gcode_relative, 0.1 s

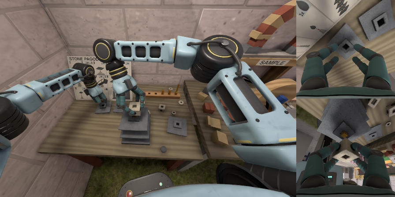R 386 -21 930, -42 -23 -88, 48 -88 0, 27, tips 19 -21 130, 19 22 130, -19 23 130, -19 -23 131. L 606 182 776, 0 0 -100, -80 -60 0, 36, tips 19 26 131, 19 -26 131, -19 -26 131, -19 26 131. Base. Camera 132 -17 1252, 66 -16 -73, -23 -97 0

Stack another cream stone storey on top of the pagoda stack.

T1 G91 G1 X0.6 Y-0.4 Z-5.3 A0.0 B0.0 C0.0 S11.9
T2 G91 G1 X0.0 Y0.0 Z0.0 A0.0 B0.0 C0.0 S36.3
